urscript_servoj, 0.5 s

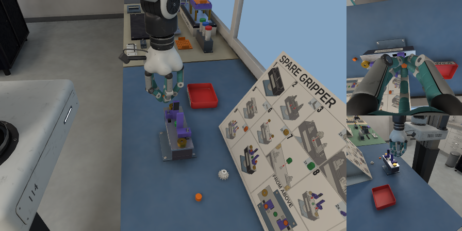R joints -44 18 123 0 38 9, 368 304 154, 0 0 -100, 81 58 0, 11, tips 0 -12 147, 12 -3 146, 8 11 147, -9 12 147, -13 -4 148. Torso joints 760. Camera 364 -261 548, 4 77 -64, 100 -6 0
servoj([-0.7763, 0.3227, 2.1511, -0.0017, 0.6646, 0.1583])
rq_move(237)
set_thumb([0.000, -0.012, 0.147])
set_index([0.012, -0.003, 0.146])
set_middle([0.008, 0.011, 0.147])
set_ring([-0.009, 0.012, 0.147])
set_little([-0.013, -0.004, 0.148])
set_torso([0.760])

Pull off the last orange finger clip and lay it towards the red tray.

servoj([-0.8052, 0.3066, 2.1111, -0.0015, 0.7219, 0.1346])
rq_move(255)
set_thumb([0.000, -0.004, 0.142])
set_index([0.003, -0.001, 0.141])
set_middle([-0.002, 0.002, 0.140])
set_ring([-0.001, 0.002, 0.140])
set_little([0.000, 0.001, 0.140])
